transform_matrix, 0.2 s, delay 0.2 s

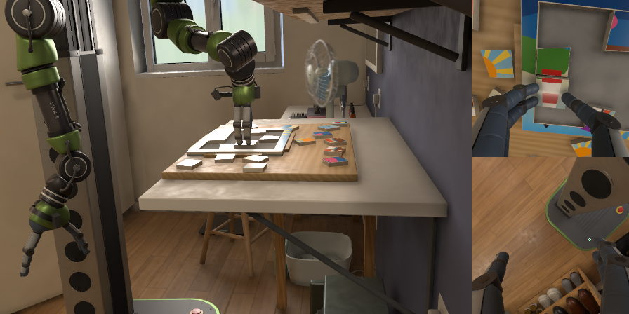R -104 -267 676, -8 11 -99, 67 74 3, 126, tips 0 -75 146, 12 74 147, -12 74 147. L 363 -76 918, -1 -2 -100, 14 99 -2, 34, tips 0 26 145, 12 -25 147, -12 -25 147. Base. Camera 422 -1253 1166, -7 97 -25, 100 6 -5
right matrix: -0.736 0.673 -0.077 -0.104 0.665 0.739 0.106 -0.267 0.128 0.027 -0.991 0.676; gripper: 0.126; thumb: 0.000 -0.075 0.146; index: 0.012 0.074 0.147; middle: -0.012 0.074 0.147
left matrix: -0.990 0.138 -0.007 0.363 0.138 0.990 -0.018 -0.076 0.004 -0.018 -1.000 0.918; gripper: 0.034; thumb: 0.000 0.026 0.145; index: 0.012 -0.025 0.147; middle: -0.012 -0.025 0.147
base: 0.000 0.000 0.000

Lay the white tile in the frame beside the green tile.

right matrix: -0.736 0.673 -0.075 -0.105 0.665 0.739 0.106 -0.267 0.127 0.028 -0.992 0.676
left matrix: -0.990 0.138 -0.006 0.361 0.138 0.990 -0.018 -0.077 0.003 -0.018 -1.000 0.910; gripper: 0.019; thumb: 0.000 0.015 0.142; index: 0.012 -0.018 0.144; middle: -0.012 -0.017 0.144
